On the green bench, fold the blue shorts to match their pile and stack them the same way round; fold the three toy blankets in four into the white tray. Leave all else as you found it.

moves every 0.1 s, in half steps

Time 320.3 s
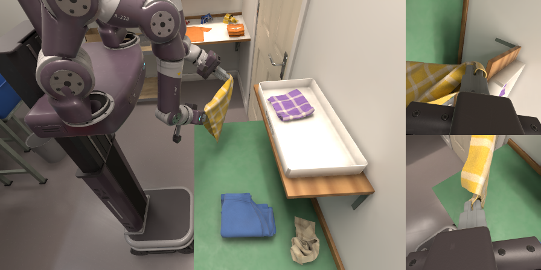C548 R491655413542570559588485455002e473547381 L519636448575566491566425500002e460530452

R505486480475502492500 L491512511481528505500
R507486481476502493500 L489512510483528506500
R504490489484502495500 L490508506490518506500
L495502501496508502500
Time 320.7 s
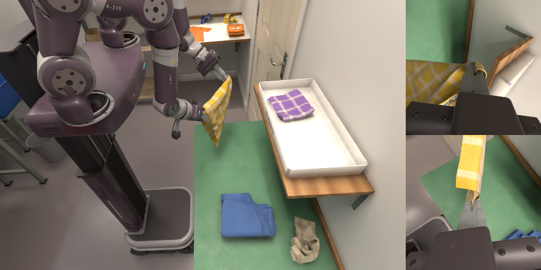C548 R493653410545575549587476457002e470541383 L518638450570566473568427498002e463532462

hold
L498496496
hold
hold
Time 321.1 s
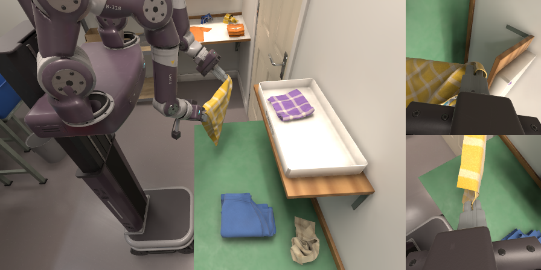C548 R493653410545575548587475457002e469540384 L518638450569567472569427497002e463532463

hold
L498498496
hold
hold
